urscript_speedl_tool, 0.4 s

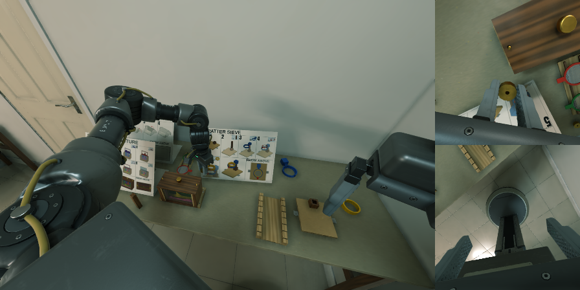R 210 212 83, 0 100 0, 81 0 -58, 110. L -70 587 509, 0 100 0, -68 0 74, 24. Base. Head 36 40. Camera 779, 0 65 76, 100 0 0

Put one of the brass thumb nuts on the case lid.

speedl(in_tool([0.000, 0.000, 0.000, 0.00, 0.00, 0.00]), a=5) # right
rq_move(0) # right
speedl(in_tool([0.135, 0.134, -0.012, 0.01, 0.00, -1.85]), a=5) # left
rq_move(255) # left
set_base([0.000, 0.000, 0.000])
set_head([0.00, 0.00])
